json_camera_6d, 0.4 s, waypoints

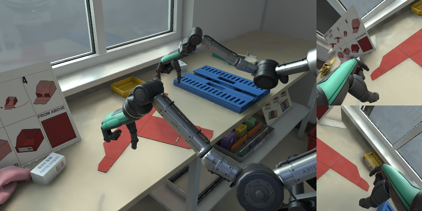R 45 -115 1173, 0 86 51, -93 -18 32, 50, tips 15 2 125, 16 90 125, 6 44 74, -10 40 66, -21 39 60. L -113 108 808, 1 86 51, 93 18 -33, 49, tips 15 -3 124, 15 -90 126, 6 -44 74, -10 -40 66, -21 -39 60. Base. Camera 1410, 0 -86 -51
{"right": {"position": [0.045, -0.115, 1.173], "rotation": [-0.370, 0.473, -0.800, -0.929, -0.185, 0.320], "gripper": 0.050, "thumb": [0.015, 0.002, 0.125], "index": [0.016, 0.090, 0.125], "middle": [0.006, 0.044, 0.074], "ring": [-0.010, 0.040, 0.066], "little": [-0.021, 0.039, 0.060]}, "left": {"position": [-0.113, 0.108, 0.808], "rotation": [0.372, -0.473, 0.799, 0.928, 0.181, -0.325], "gripper": 0.049, "thumb": [0.015, -0.003, 0.124], "index": [0.015, -0.090, 0.126], "middle": [0.006, -0.044, 0.074], "ring": [-0.010, -0.040, 0.066], "little": [-0.021, -0.039, 0.060]}, "base": [0.000, 0.000, 0.000]}

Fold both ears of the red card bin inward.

{"right": {"position": [0.016, -0.097, 1.224], "rotation": [-0.371, 0.475, -0.798, -0.929, -0.191, 0.318], "gripper": 0.040, "thumb": [0.015, 0.009, 0.116], "index": [0.016, 0.085, 0.117], "middle": [0.006, 0.044, 0.074], "ring": [-0.010, 0.040, 0.067], "little": [-0.021, 0.039, 0.059]}, "left": {"position": [-0.163, 0.133, 0.841], "rotation": [0.373, -0.473, 0.799, 0.928, 0.181, -0.326], "gripper": 0.041, "thumb": [0.015, -0.009, 0.117], "index": [0.015, -0.085, 0.116], "middle": [0.006, -0.044, 0.074], "ring": [-0.010, -0.041, 0.066], "little": [-0.020, -0.039, 0.060]}, "base": [0.000, 0.000, 0.001]}
